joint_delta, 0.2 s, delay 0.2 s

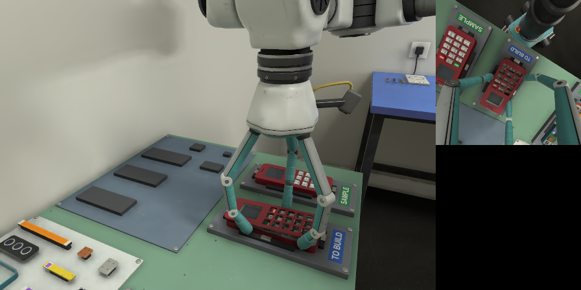R joints 87 5 -89 106 -96 94 166, 317 132 830, -5 -3 -100, -43 90 0, 76, tips 0 -46 200, 38 23 199, -37 23 199. Torso joints 277. Base. Camera 117 402 1105, 70 -57 -43, -63 -78 -1

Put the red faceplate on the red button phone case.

R506506498536473491528497t500503500i500499500m500498500 B500500500
